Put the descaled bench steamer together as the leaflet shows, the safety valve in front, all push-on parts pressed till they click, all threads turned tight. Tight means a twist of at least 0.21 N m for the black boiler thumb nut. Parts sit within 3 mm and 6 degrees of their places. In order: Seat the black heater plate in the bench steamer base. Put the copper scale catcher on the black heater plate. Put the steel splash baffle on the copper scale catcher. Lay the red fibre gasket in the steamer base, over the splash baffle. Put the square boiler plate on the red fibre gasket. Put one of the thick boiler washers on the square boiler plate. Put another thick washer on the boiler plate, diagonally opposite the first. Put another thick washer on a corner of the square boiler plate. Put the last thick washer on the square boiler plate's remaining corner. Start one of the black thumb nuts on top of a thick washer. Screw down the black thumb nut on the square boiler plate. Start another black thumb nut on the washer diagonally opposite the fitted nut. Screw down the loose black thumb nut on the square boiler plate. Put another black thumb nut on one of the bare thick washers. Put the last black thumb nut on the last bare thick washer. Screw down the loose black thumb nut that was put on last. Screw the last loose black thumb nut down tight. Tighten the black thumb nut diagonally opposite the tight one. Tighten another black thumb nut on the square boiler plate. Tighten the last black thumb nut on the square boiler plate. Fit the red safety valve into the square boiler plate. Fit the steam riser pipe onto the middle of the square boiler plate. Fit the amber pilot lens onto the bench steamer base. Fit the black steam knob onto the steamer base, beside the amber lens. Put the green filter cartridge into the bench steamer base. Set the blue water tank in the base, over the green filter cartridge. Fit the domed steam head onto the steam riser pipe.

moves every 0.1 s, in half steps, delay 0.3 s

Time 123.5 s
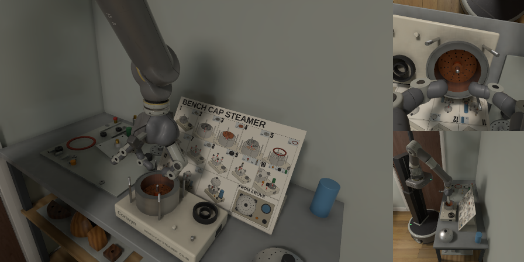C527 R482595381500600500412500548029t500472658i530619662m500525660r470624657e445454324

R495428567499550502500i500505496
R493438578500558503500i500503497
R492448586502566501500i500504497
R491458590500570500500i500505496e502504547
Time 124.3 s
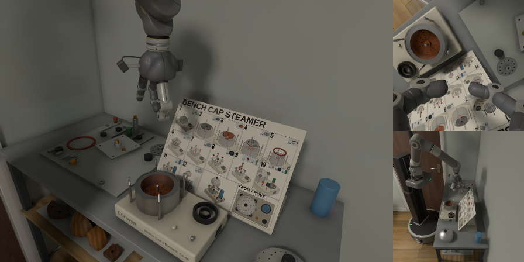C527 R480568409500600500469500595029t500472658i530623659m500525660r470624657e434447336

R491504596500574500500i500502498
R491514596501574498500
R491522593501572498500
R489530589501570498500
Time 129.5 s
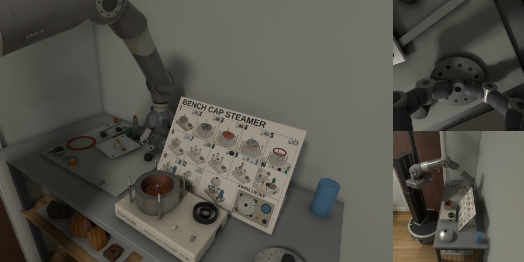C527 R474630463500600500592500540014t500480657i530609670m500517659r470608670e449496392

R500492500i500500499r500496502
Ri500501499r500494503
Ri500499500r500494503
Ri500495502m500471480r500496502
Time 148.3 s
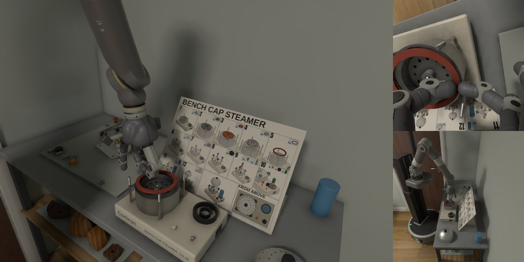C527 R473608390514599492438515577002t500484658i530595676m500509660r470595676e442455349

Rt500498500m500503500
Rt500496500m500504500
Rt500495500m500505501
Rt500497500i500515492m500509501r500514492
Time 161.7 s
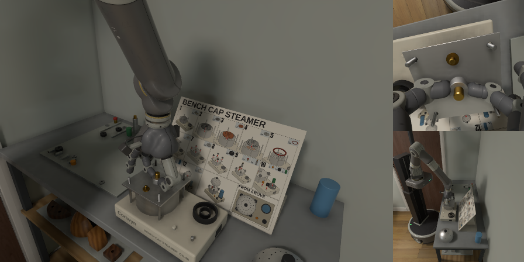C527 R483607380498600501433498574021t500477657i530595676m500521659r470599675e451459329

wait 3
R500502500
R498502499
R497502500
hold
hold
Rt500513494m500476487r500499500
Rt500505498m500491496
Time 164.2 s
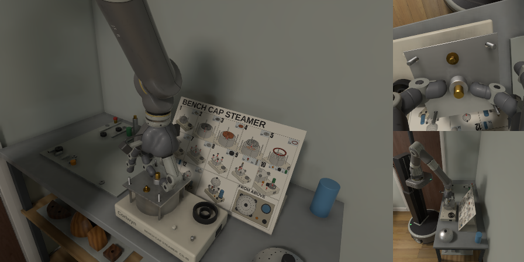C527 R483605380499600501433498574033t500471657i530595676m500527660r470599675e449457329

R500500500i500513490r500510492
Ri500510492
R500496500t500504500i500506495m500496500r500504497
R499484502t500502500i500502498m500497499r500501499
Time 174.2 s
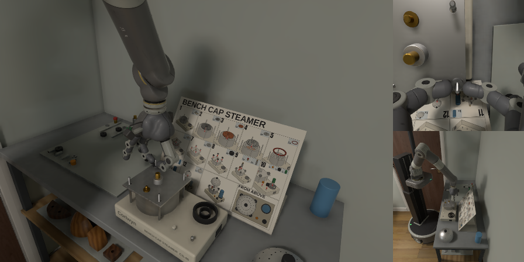C527 R479606398500600500422500563019t500477658i530604672m500519660r470604672e453462339

Ri500508494r500508493
R500492500i500505496
R500476500e493492483
R492462503500502500500r500502498e483484483
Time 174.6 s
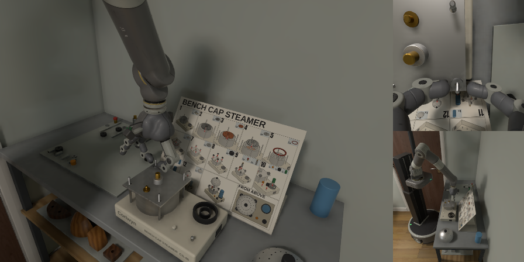C527 R479606398500600500422500563024t500475658i530621660m500522660r470621660e453462339

R479458509500510500500i500501499e473474495
R459464523500520500500e467472511
R437480536499528502500e467478529
R421496543499536502500
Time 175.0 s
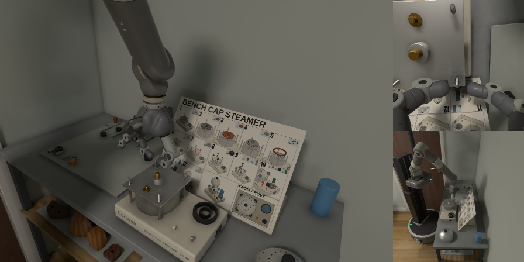C527 R478600399500600500424500564024t500475658i530624657m500522660r470624657e449458337

R408506548500542500500
R399514553500546500500
R395520554502548501500
R395526554502550501500
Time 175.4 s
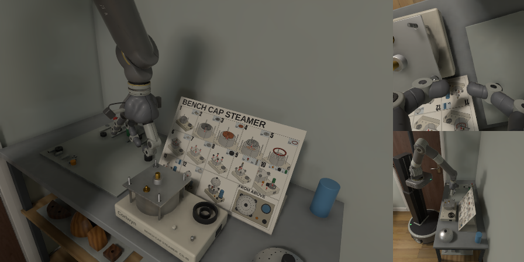C527 R466597405500600500438500578024t500475658i530625657m500522660r470625657e443454343

R396528556500550500500
R395530554499548502500
R395534554502548501500
R399536553502548501500
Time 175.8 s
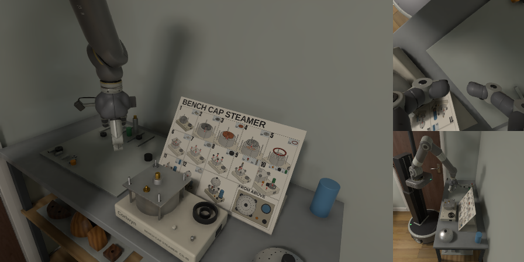C527 R440602419500600500475500597024t500475658i530625657m500522660r470625657e433454362

R399538553502546501500
R406538551502542501500
R417538544500538500500
R432536536501532498500
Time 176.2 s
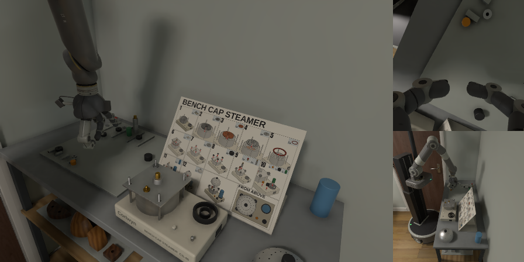C527 R418609431500600499512501599024t500475658i530625657m500522660r470625657e422458380

R444534528503526500500e464526545
R458532521502518501500e476524534
R474528515502512501500e482522527
R486520507503506500500e488514516
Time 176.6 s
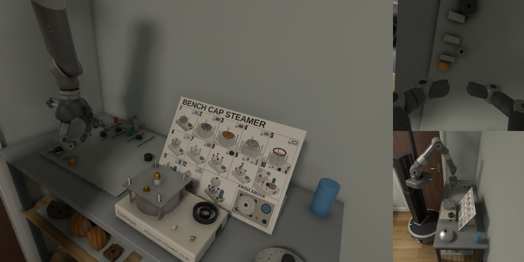C527 R400618440500600499539501592024t500475658i530625657m500522660r470625657e412464393

R496508502
hold
R500498500500500500500
hold
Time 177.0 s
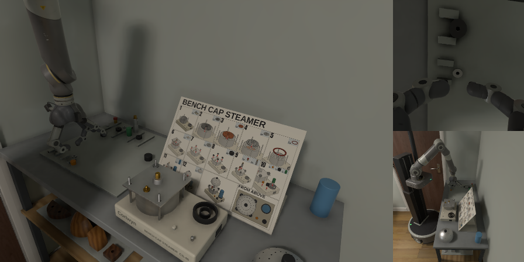C527 R395623443500600500546500589024t500475658i530625657m500522660r470625657e409468397

R500500500
R501506498
R501514498
R500522500
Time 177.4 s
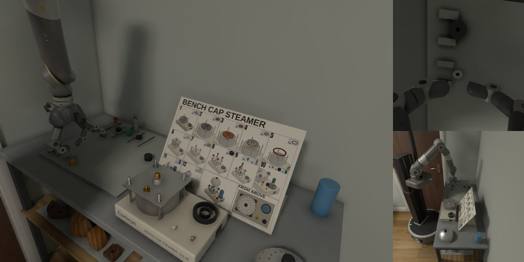C527 R395623443500600500546500589024t500475658i530625657m500522660r470625657e409468397

R500524500
R501522498
R501518498
R498518499
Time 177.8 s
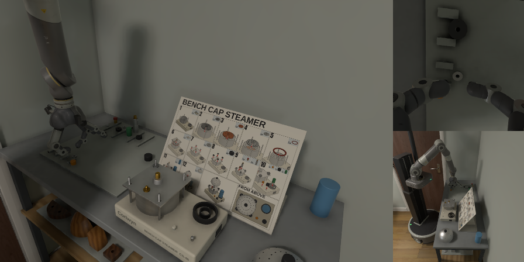C527 R395627443500600500546500589024t500475658i530625657m500522660r470625657e409470400

R497518500
R500514500
R503512500
R500508500
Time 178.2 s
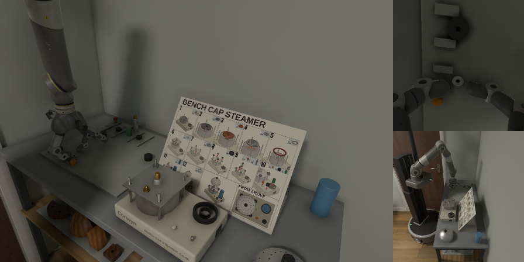C527 R395631443500600500546500589024t500475658i530625657m500522660r470625657e408473403

hold
Rm500500501
hold
R500502500
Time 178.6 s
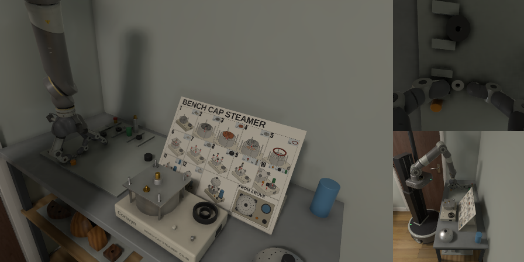C527 R395633443500600500546500589024t500475657i530625657m500522660r470625657e408474403

Rt500505501m500496501
Rt500505500
Rm500495500
Rt500504500m500495500
Rm500495500
Rt500503500m500495500
R500502500t500503500m500495500
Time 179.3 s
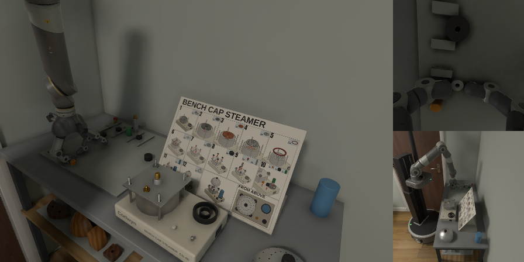C527 R395633443500600500546500589016t500479658i530625657m500518660r470625657e408474403

Rt500500499i500499501m500498499r500499501
Rt500502498i500493506m500496497r500495504
Rr500493506
R500498500t500503499i500492506m500495498r500492506
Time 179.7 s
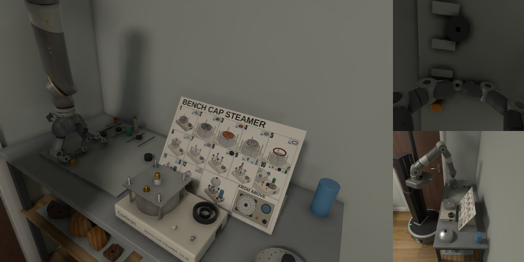C527 R395633443500600500546500589011t500480658i530625657m500515660r470625657e408474403

R500492500i500492506r500492506
R498488499i500492506m500496499r500492506
R498482499i500492505r500492505
R501480498t500504498i500492505r500492505
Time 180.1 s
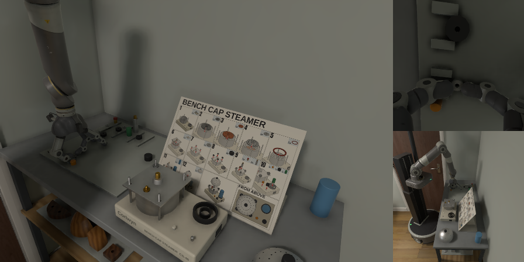C527 R395633443500600500546500589010t500480658i530617663m500514659r470616663e408474403

R501480498i500492505m500495498r500493505
R500482500i500493504r500495503
R500490500i500494504r500494504
R500496500
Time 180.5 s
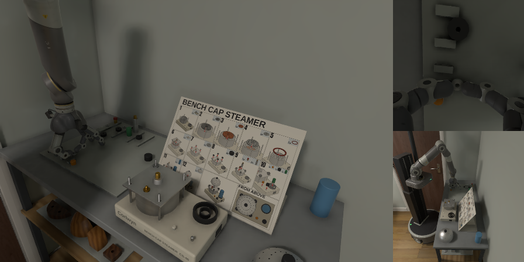C527 R395629443500600500546500589010t500481658i530607670m500514660r470607670e408471400

hold
hold
hold
R500482500
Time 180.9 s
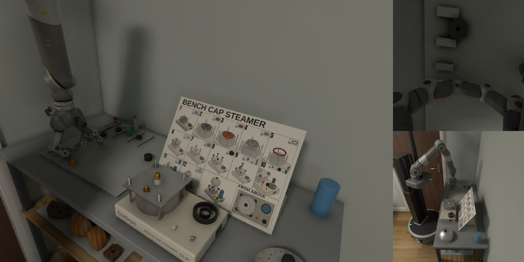C527 R395627443500600500546500589010t500481658i530601674m500514660r470601673e409470400

R500460500
R501442498
R501430498
R501412498
R504398495
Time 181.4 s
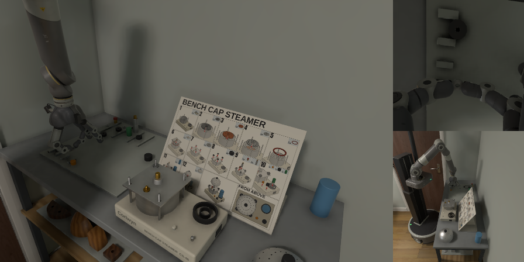C527 R395621443500600500546500589010t500481658i530601674m500514660r470601674e409465395

R513388488499504502500
R525384480499508502500
R541390464499510502500
R553400451497512500500
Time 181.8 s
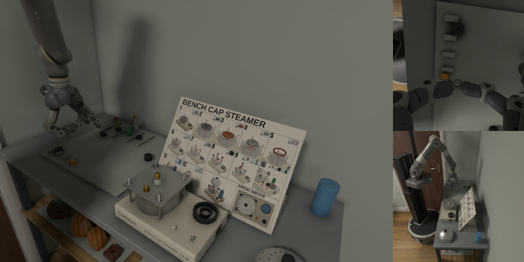C527 R396601442500600501547499589010t500481658i530601674m500514660r470601674e409452379

R567414441497516500500
R576428434497520500500
R583442429497522500500
R590454424499522502500
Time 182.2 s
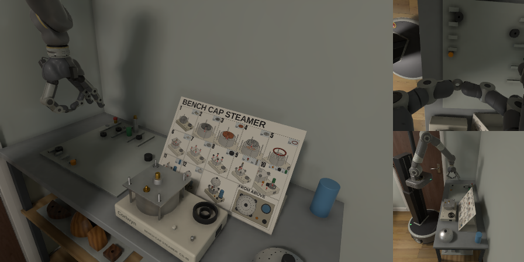C527 R404580435500600501553499585010t500481658i530601674m500514660r470601674e406443363

R594466420499524502500
R595474418497524500500
R595484418497524500500
R596494417497524500500
